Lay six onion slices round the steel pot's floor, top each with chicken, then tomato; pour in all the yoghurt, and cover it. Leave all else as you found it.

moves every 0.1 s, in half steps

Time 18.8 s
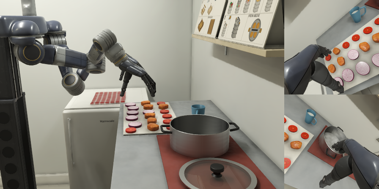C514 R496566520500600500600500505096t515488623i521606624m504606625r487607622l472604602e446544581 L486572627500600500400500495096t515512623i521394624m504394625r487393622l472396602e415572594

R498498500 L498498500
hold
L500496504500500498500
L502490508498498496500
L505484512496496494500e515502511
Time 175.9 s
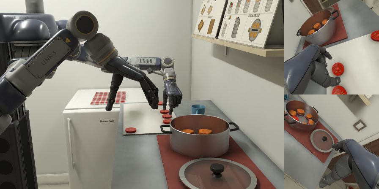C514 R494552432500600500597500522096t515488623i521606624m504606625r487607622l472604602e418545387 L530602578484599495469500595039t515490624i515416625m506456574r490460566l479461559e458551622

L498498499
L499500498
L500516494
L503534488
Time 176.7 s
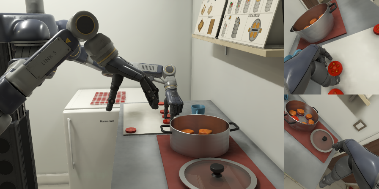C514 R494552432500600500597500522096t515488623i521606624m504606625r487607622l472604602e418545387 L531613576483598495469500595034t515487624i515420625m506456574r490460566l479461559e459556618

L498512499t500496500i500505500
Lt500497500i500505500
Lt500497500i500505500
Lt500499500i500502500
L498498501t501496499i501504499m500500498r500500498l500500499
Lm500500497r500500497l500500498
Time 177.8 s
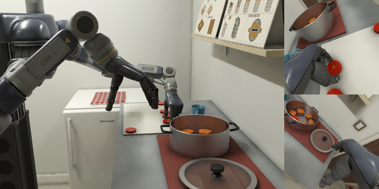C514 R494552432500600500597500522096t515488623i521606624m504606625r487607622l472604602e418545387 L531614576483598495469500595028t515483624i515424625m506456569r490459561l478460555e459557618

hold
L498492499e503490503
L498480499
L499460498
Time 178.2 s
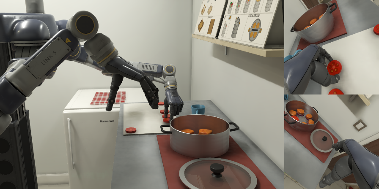C514 R494552432500600500597500522096t515488623i521606624m504606625r487607622l472604602e418545387 L531611576483598495469500595028t515483624i515424625m506456569r490459561l478460555e460555619

L501442490500498500500
L510430470500490500500
L518428445500482500500e518470501
L523434427500478500500e524470494
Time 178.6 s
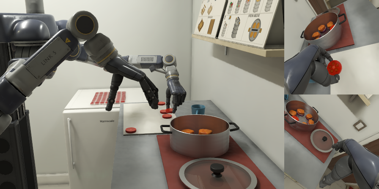C514 R494552432500600500597500522096t515488623i521606624m504606625r487607622l472604602e418545387 L534596567484598494461499592028t515483624i515424625m506456569r490459561l478460555e461550620

L525442418500476500500e530470487
L525450411500474500500e532474481
L522460409498474499500e535478476
L519474404498474499500e534482472
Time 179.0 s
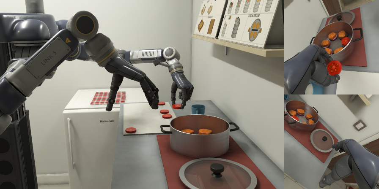C514 R494552432500600500597500522096t515488623i521606624m504606625r487607622l472604602e418545387 L540587547485598490444500583028t515483624i515425625m506456569r490459561l478460555e468544616

L515488401500472500500e538484464
L514494398500472500500e540486459
L512500398498474499500e541486453
L512502398499474498500e543482447
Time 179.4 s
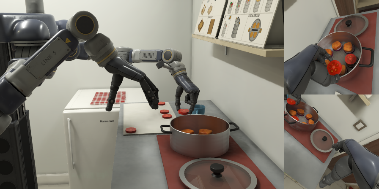C514 R494552432500600500597500522096t515488623i521606624m504606625r487607622l472604602e418545387 L544586525487598488429499570028t515483624i515425625m506456569r490459561l478460555e477540608

L512502398501472498500e543480439
L512502398500472500500e543478429
L511500404498474499500
L507500423498480499500
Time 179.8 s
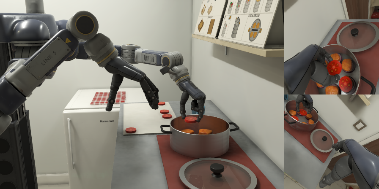C514 R494552432500600500597500522096t515488623i521606624m504606625r487607622l472604602e418545387 L547587503490598485417499555028t515483624i515425625m506456569r490459561l478460555e486536593

L505500448500486500500
L502500476501492498500
L499498496
hold
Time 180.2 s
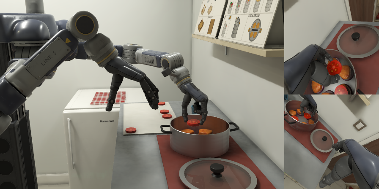C514 R494552432500600500597500522096t515488623i521606624m504606625r487607622l472604602e418545387 L548587498491599485414500551028t515483624i515425625m506456569r490459561l478460555e489535586

hold
L495526497
L492554490e499524489
L490568489e500526485
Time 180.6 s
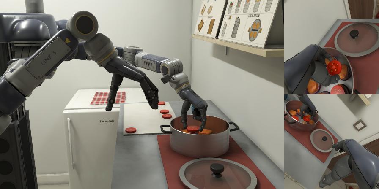C514 R494552432500600500597500522096t515488623i521606624m504606625r487607622l472604602e418545387 L547595496491599485414500551028t515483624i515425625m506456569r490459561l478460555e489538585

L490564491
L491550494
L494532498t499498500i500503500r500500499
L498514501t500499500i500501500r500500499
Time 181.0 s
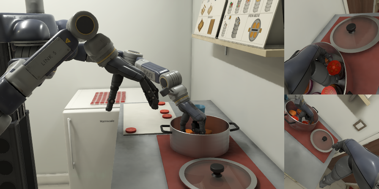C514 R494552432500600500597500522096t515488623i521606624m504606625r487607622l472604602e418545387 L546605495491599485414500551029t515484624i515425626m506456569r490459561l478460555e488543583

L498504501t500501500i500499500r500500501
Lt500502500i500498500r500500501
Lt500503500i500496500
Lt500504500i500496500
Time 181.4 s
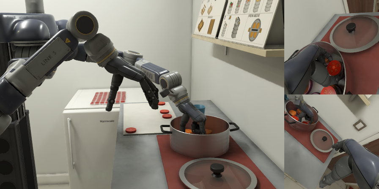C514 R494552432500600500597500522096t515488623i521606624m504606625r487607622l472604602e418545387 L546605495491599485414500551032t514486625i515421626m506456569r491459562l478460555e488543583

Li500496500m500500501r500500501l500500501
Lm500500503r500500502l500500502
Lm500500504
Lm500500504r500500502l500500502
Lr499500502
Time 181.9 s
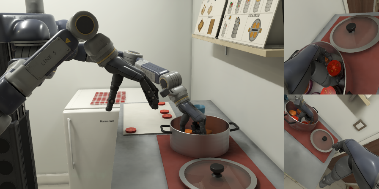C514 R494552432500600500597500522096t515488623i521606624m504606625r487607622l472604602e418545387 L546605495491599485414500551036t514488624i515418626m506456572r491459563l478460557e488543583

Lm500500502
Lr500500502l500501501
L497494503
L499472504
L502444507l501500501
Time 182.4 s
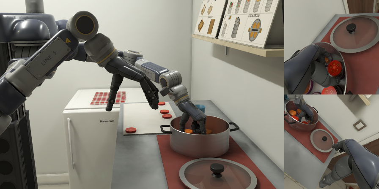C514 R494552432500600500597500522096t515488623i521606624m504606625r487607622l472604602e418545387 L546602495491599485414500551036t515489624i515418626m506456574r490459566l478461559e488542584

L506420518e504460516
L503410530t500502500i500497500e502452525
L481426551e489462551
L455454569
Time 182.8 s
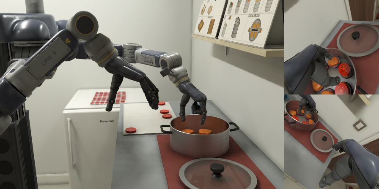C514 R494552432500600500597500522096t515488623i521606624m504606625r487607622l472604602e418545387 L547587499492599485414500551038t514489624i515417626m506456574r490459566l479461560e487534591

L436482579
L428500580
L424506579499502502500e442506586
L422508577e438500581
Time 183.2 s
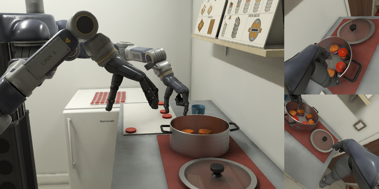C514 R494552432500600500597500522096t515488623i521606624m504606625r487607622l472604602e418545387 L531584518492598485414500551040t514490624i515416626m506456574r490459566l479461560e477534610

L421514574
L419518572
L416524567
L416530563500502500500e413516556
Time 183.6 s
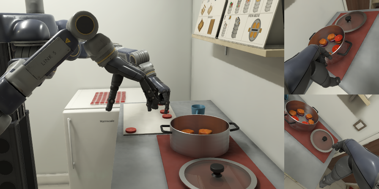C514 R494552432500600500597500522096t515488623i521606624m504606625r487607622l472604602e418545387 L514588533491598485414500551040t514490624i515416626m506456574r490459566l479461560e460537625

L415538558e409514549
L416542555e405516541
L417544551501502502500e402516535
L420542547e402510526
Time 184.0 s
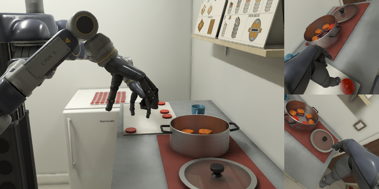C514 R494552432500600500597500522096t515488623i521606624m504606625r487607622l472604602e418545387 L498595544491598485415501552040t514490624i515416626m506456574r490459566l479461560e438540635

L435534537500502500500e417502518
L454524527
L476512514
hold
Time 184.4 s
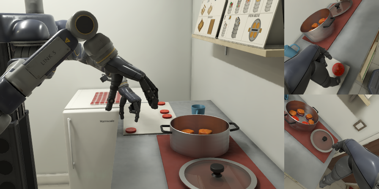C514 R494552432500600500597500522096t515488623i521606624m504606625r487607622l472604602e418545387 L485602551491598485415500553040t514490624i515416626m506456574r490459566l479461560e424541637

hold
hold
L505516497
L510534494
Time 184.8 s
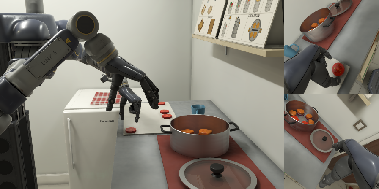C514 R494552432500600500597500522096t515488623i521606624m504606625r487607622l472604602e418545387 L486604551491599485415500553040t514490624i515416626m506456574r490459566l479461560e424542637

L508544494
L503542497t501496500i500504500
L500534500t501495500
L500522500500500500500i500505500
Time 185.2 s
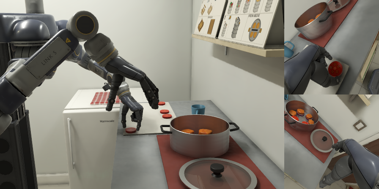C514 R494552432500600500597500522096t515488623i521606624m504606625r487607622l472604602e418545387 L487612550491598485415500553035t515488624i515418626m506456574r490459566l479461560e425548635

L498512499t500496500i500505500
Lt500497500i500505500
Lt500497500i500505500
Lt500501500i500501500
Lt500496499i501504499m500500499r500500498l500500499
